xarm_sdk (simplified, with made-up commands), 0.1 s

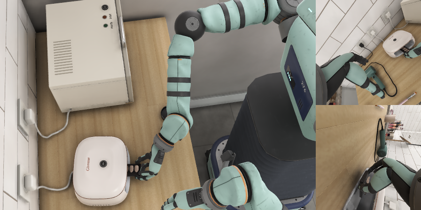R 585 113 888, 74 -10 -67, 13 99 0, 22, tips 13 16 104, 13 63 105, 5 38 53. L 486 296 1142, 0 0 -100, -100 0 0, 81, tips 13 10 103, 18 -89 104, 3 -90 105. Camera 584 491 2082, -7 -44 -89, -99 15 0
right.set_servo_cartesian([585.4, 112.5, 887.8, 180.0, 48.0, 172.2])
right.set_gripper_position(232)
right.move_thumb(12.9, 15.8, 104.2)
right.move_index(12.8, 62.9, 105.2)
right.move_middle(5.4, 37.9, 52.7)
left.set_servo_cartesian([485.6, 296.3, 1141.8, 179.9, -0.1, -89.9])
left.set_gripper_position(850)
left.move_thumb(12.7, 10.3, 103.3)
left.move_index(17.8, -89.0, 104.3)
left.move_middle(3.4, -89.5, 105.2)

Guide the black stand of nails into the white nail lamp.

right.set_servo_cartesian([614.5, 108.5, 882.0, 179.9, 48.1, 172.2])
right.set_gripper_position(73)
right.move_thumb(14.9, 39.3, 97.7)
right.move_index(15.8, 39.3, 98.2)
right.move_middle(5.4, 37.9, 52.6)
left.set_servo_cartesian([485.4, 296.6, 1141.7, 180.0, 0.0, -89.9])
